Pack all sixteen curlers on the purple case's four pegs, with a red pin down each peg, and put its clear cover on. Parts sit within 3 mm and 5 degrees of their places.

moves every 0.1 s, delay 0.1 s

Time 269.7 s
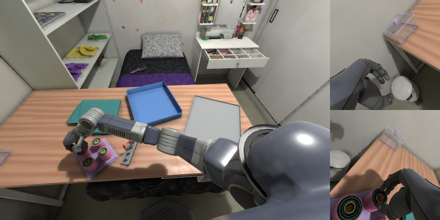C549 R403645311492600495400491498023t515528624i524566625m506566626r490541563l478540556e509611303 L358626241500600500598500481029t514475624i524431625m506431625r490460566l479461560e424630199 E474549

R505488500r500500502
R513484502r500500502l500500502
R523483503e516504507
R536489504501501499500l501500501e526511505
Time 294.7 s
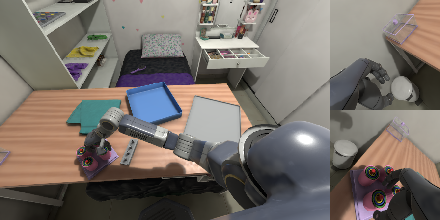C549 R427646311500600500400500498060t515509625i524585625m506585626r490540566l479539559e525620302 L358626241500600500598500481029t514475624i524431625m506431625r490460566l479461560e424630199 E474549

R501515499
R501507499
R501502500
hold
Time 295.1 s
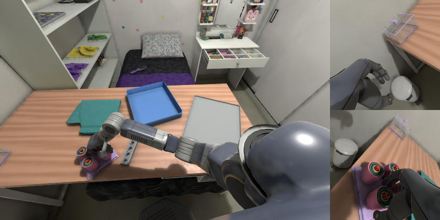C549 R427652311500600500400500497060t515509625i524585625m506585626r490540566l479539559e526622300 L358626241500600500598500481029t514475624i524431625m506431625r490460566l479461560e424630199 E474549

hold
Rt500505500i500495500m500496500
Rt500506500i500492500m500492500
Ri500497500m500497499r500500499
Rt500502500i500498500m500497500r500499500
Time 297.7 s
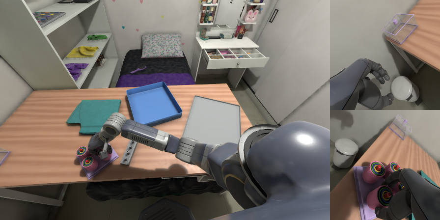C549 R428652310500600500400500498043t515518624i524576625m506575625r490542556l478541551e527623299 L358626241500600500598500481029t514475624i524431625m506431625r490460566l479461560e424630199 E474549

R500499501
hold
Rt501508499i499495499m500496499
Rt500503500i500498500m500498500
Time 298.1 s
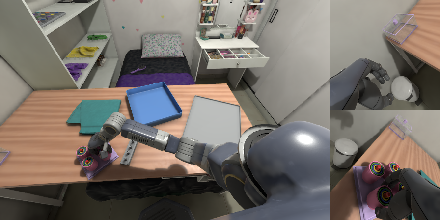C549 R428652311500600500400500498043t515518624i524576625m506575625r490543556l478542551e527622299 L358626241500600500598500481029t514475624i524431625m506431625r490460566l479461560e424630199 E474549

R502500499t500499500i500501500m500501500
Rt500498500i500502500m500502500
R501500500t500497500i500504500m500504500
Rt500496500i500505500m500505500
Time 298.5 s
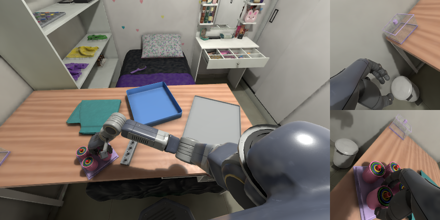C549 R428652311500600500400500498046t515516624i524577625m506576625r490543556l478542551e527622299 L358626241500600500598500481029t514475624i524431625m506431625r490460566l479461560e424630199 E474549

Rt500494500i500506500m500508500r500498504l500499502
Rm500506500l500498505
Rr500498507l500499504
Rr500500504
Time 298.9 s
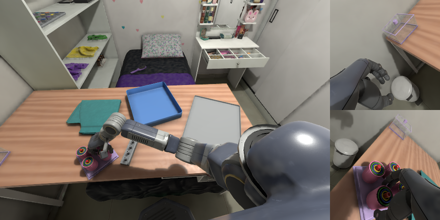C549 R428652311500600500400500498058t515510624i524583625m506583625r490541559l478540553e527622299 L358626241500600500598500481029t514475624i524431625m506431625r490460566l479461560e424630199 E474549

Rr500500504l500500502 E507500
Rr500500502 E529500
Rr500500502 E561500
Rr500500502l500500502 E592500
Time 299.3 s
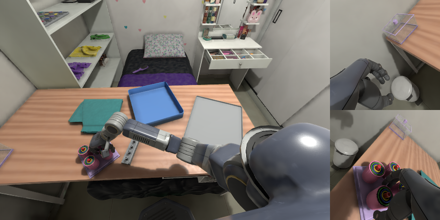C549 R431652313500600500400500501060t515509624i524584625m506584625r490541564l478540557e529622298 L358626246500600500597500478029t514475624i524431625m506431625r490460566l479461560e423630202 E476549

E611500
Rr500499501 E610500
Rl501500501 E591500
Rl501499501 E557500
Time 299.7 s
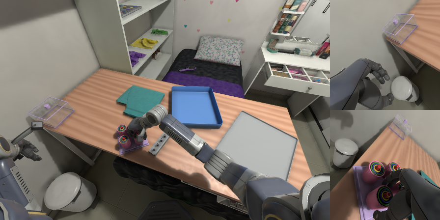C549 R473652335500600500409500542060t515509624i524584625m506584625r490541566l478540559e557622281 L379626304500600500580500439029t514475624i524431625m506431625r490460566l479461560e420630237 E500549

hold
hold
hold
hold
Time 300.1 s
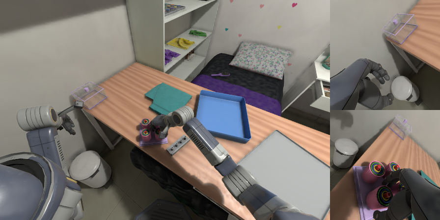C549 R495652339500600500419500559060t515509624i524584625m506584625r490540566l479539560e566622269 L396626326500600500566500425029t514475624i524431625m506431625r490460566l479461560e424630253 E511549

hold
hold
L501499505500501500500t501504500i500496500m500495500
L501500513500503500500
R501499499 L501500526500506500500
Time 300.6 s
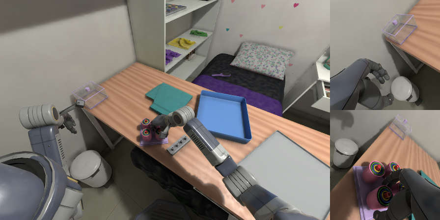C549 R495652339500600500419500559060t515509624i524584625m506584625r490540566l479539560e566622269 L397626328500600500565500424033t515477624i524429625m506429625r490460566l479461560e423629254 E512549

R501498499 L500501538500509500500
R501493499 L500501547500511500500e477483524
R501485499 L501501551501512500500e478481527
R501472499e503491512 L501501553501512500500e482480529
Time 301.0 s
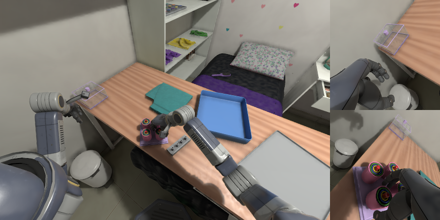C549 R496650339500600500420500559060t515509624i524584625m506584625r490540566l479539560e566622269 L397627346500600499554499416037t515479624i524427625m506426625r490460566l479461560e416624261 E512549

R501461498e503486517 L501500553501512500500e485478532
R504455497500501500500 L501500553501512500500e488477533
R510457494500503500500 L501501553501513500500e492476534
R522468487500507500500 L500501553501513500500e496473535
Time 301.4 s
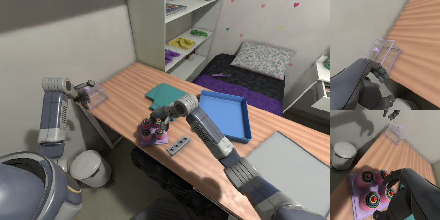C549 R497633338500600500420500560060t515509624i524584625m506584625r490540566l479539560e568617275 L397627370501600498537498407037t515479624i524427625m506426625r490460566l479461560e408614275 E512549

R534481481500510500500 L500500552502512501500e499471536
R543491476500513500500 L501500548502511501500
R547495474499514500500 L501500542501510500500
R548497473499515500500 L501500530501507500500
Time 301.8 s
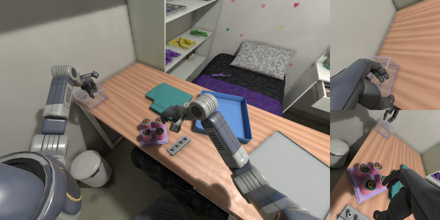C549 R512626330500600501431499572060t515509624i524584625m506584625r490540566l479539560e573620270 L397628392500600499520499402038t515479624i524427625m506426625r490460566l479461560e408602291 E512549

R548497473500515499500 L500500518502504500500
R548497473500515499500 L500499508
R548497473499515500500 L500499501501501501500
R549497473499514500500
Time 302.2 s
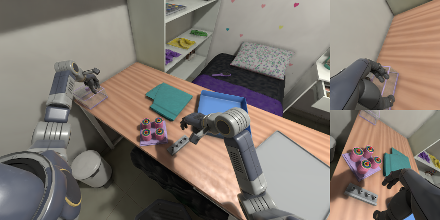C549 R532624319500600501449499586060t515509624i524584625m506584625r490540566l479539560e576628254 L396629399501600500515500401038t515479624i524427625m506426625r490460566l479461560e410595298 E512549

R549497473499514499500 L501499499500500500500
R549497473499515499500 L501499499
R549497474499515499500
R549497474499515500500
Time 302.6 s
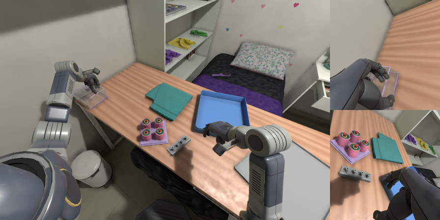C549 R553622308500600500470500595060t515509624i524584625m506584625r490540566l479539560e573633241 L396629400501600500514499401038t515479624i524427625m506426625r490460566l479461560e410595299 E512549

R549497473500515500500
R549498473500514499500
R549498474499514499500
R549497474499515500500
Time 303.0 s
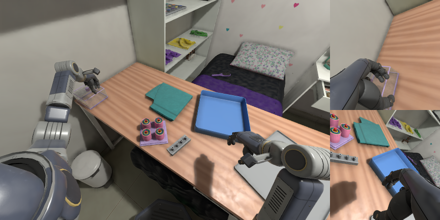C549 R574621297500600500491500600060t515509624i524584625m506584625r490540566l479539560e569635233 L396629400501600500514500401038t515479624i524427625m506426625r490460566l479461560e410595299 E512549

R548496474500515500500
R545497475500513500500e509499496
R540498478499512499500e511498496
R529498484499509499500e509498497
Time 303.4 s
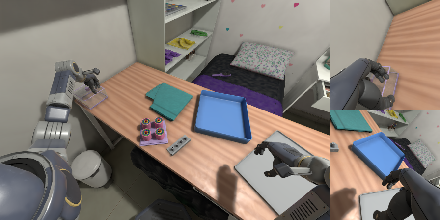C549 R594620286500600500513500599060t515509624i524584625m506584625r490540566l479539560e570634231 L396629400501600500514499401038t515479624i524427625m506426625r490460566l479461560e410595299 E512549

R518499490500505500500e507498498
R508499495500503500500
R502500498
hold
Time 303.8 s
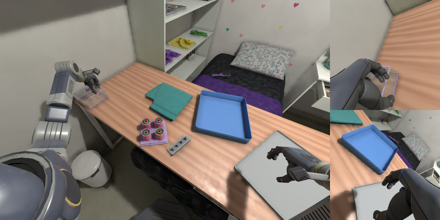C549 R600619283500600500520500598060t515509624i524584625m506584625r490540566l479539560e573634230 L396629400500600500514499401038t515479624i524427625m506426625r490460566l479461560e410595299 E512549

hold
hold
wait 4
B502504500
B506515500
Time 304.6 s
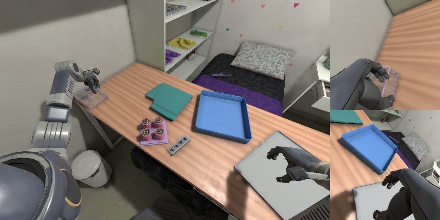C549 R600619283500600500520500598060t515509624i524584625m506584625r490540566l479539560e573634230 L396629400500600500514500401038t515479624i524427625m506426625r490460566l479461560e410595299 E512549

B512529499
B517541499
B520548500
B520548500
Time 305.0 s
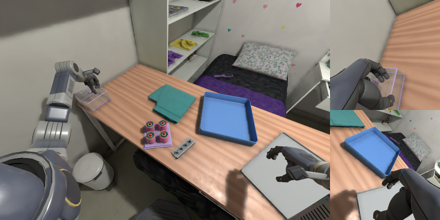C549 R599620284499600500520500598060t515509624i524584625m506584625r490540566l479539560e571634231 L395628400500600500515500401038t515479624i524427625m506426625r490460566l479461560e408595301 E512549

B517542499
B512530499
B506515500
hold
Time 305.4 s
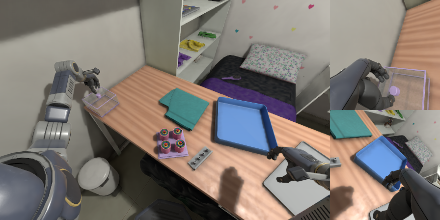C549 R601619282501600499520500598060t515509624i524584625m506584625r490540566l479539560e575634228 L397630399501600499514499401038t515479624i524427625m506426625r490460566l479461560e412595297 E512549

hold
hold
hold
hold
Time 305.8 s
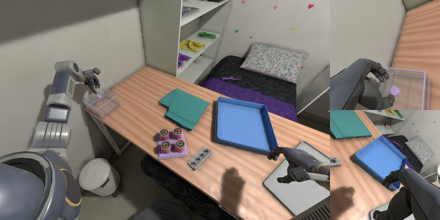C549 R600620283500600500520500598060t515509624i524584625m506584625r490540566l479539560e572634230 L396628400500600500514500401038t515479624i524427625m506426625r490460566l479461560e409595299 E512549

hold
hold
hold
hold
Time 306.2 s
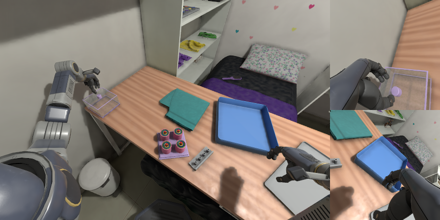C549 R600619283500600500520500598060t515509624i524584625m506584625r490540566l479539560e573634229 L396629400501600500514499401038t515479624i524427625m506426625r490460566l479461560e410595299 E512549

L500504498
L498510498
L498512498
L498511498
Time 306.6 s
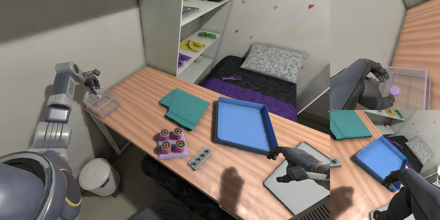C549 R600619283500600500520500598060t515509624i524584625m506584625r490540566l479539560e573634230 L396631399500600500514499401038t515479624i524427625m506426625r490460566l479461560e410596299 E512549

L500506498
L501501498
hold
hold
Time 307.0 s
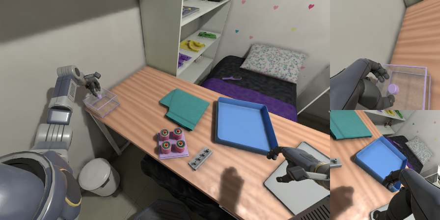C549 R600619283500600500520500598060t515509624i524584625m506584625r490540566l479539560e573634230 L395634399501600500514499401038t515479624i524427625m506426625r490460566l479461560e411597298 E512549

L499502500
L499506501
L500512500
L500515500
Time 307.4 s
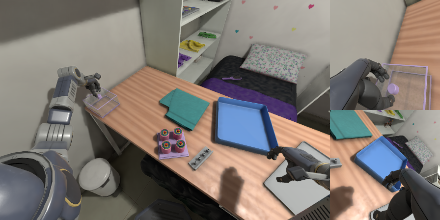C549 R600619283500600500520500598060t515509624i524584625m506584625r490540566l479539560e573634230 L395636400500600500515500401038t515479624i524427625m506426625r490460566l479461560e411597298 E512549

L500514499
L501509499t500497500i500503500m500504500
L501505498t500489500i500511500m500512500
L500502499i500511500m500512500
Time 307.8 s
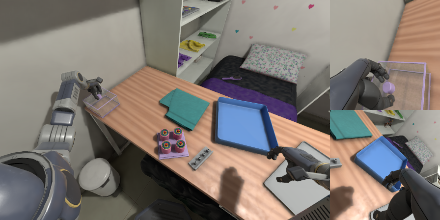C549 R600619283500600500520500598060t515509624i524584625m506584625r490540566l479539560e573634230 L395642400501600500514499401035t515478624i524429625m506428625r490460566l479461560e412598298 E512549

Lt500490500i500510500m500507500
Lt500502500i500501500m500502500
Lt500492498i499504499m500504498r500500499l500500499
Lt501482494i498508497m500509496r500500497l500500497
Lt502475491i498512496m500511495
Lr500500497l501500497
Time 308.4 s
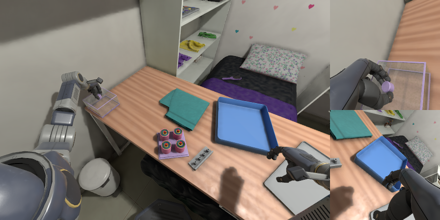C549 R600619283500600500520500598060t515509624i524584625m506584625r490540566l479539560e573634230 L395642400501600500515499401019t515471624i523436625m506438625r490460564l479461558e412599298 E512549

Lt503476492i498513496m499512495r500500497l501499497
hold
Lr500500497l500500498
Lr500500497l500500498
L501498498
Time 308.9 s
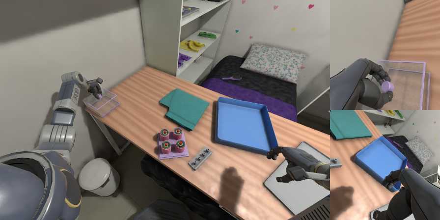C549 R600619283500600500520500598060t515509624i524584625m506584625r490540566l479539560e573634230 L395642400500600500514500401018t515470624i524437625m505438625r491460560l479461554e412599298 E512549

L501492498r500499497l500499498
L500484499
L500471499
L501461498r499499499l500499499
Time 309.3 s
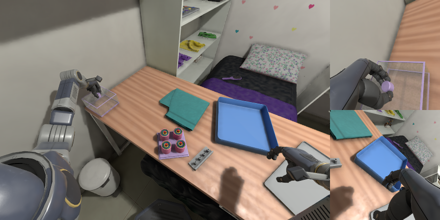C549 R600619283500600500520500598060t515509624i524584625m506584625r490540566l479539560e573634229 L395638400501600499514499401018t516470624i523437626m505438625r491459557l479460552e412598298 E512549

L503455497
L507456495
L516464490t502477492r500498499e494494498
L526474484e495503493
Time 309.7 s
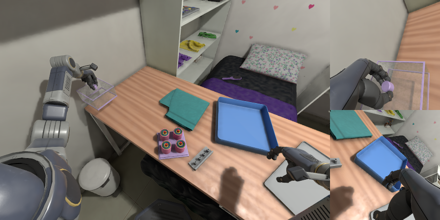C549 R600619283500600500520500598060t515509624i524584625m506584625r490540566l479539560e573634229 L397620398500600500515500401018t516470624i523437626m505438625r490458556l478459551e410593299 E512549

L533486479500503500500
L537494476500506500500
L538498475499507500500
L539499476499508499500
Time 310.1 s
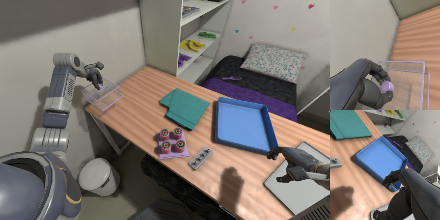C549 R600619283500600500520500598060t515509624i524584625m506584625r490540566l479539560e573634230 L411615390500600500509500400018t515470624i523437626m505438625r490457556l478459551e408598295 E512549

L539500476500509499500
L538499476500510500500e504513491
L538499476499509500500e503510493
L538499476499509500500e505510494
